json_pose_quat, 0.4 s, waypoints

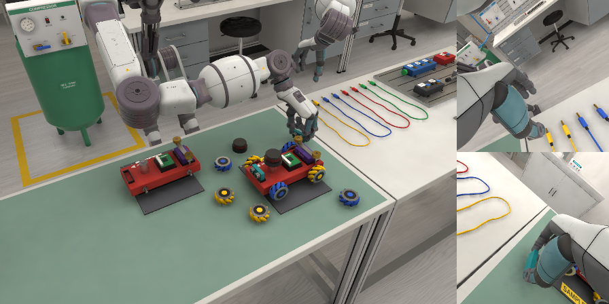R 641 247 39, 2 0 -100, 97 23 2, 25, tips 21 26 153, 22 87 154, 9 55 84. L 441 432 132, 0 0 -100, 100 0 0, 70, tips 21 -12 153, 34 -103 155, 9 -103 155. Base. Camera 1369 -455 780, -67 38 -64, 50 86 -1
{"right": {"position": [0.641, 0.247, 0.039], "rotation": [0.005, 0.621, 0.784, 0.007], "gripper": 0.025, "thumb": [0.021, 0.026, 0.153], "index": [0.022, 0.087, 0.154], "middle": [0.009, 0.055, 0.084]}, "left": {"position": [0.441, 0.432, 0.132], "rotation": [0.000, -0.706, -0.708, -0.001], "gripper": 0.070, "thumb": [0.021, -0.012, 0.153], "index": [0.034, -0.103, 0.155], "middle": [0.009, -0.103, 0.155]}, "base": [0.000, 0.000, 0.000]}

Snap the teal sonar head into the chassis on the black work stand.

{"right": {"position": [0.640, 0.234, 0.134], "rotation": [0.001, 0.624, 0.782, 0.008], "gripper": 0.010, "thumb": [0.025, 0.060, 0.143], "index": [0.028, 0.053, 0.143], "middle": [0.009, 0.056, 0.079]}, "left": {"index": [0.034, -0.104, 0.155]}}
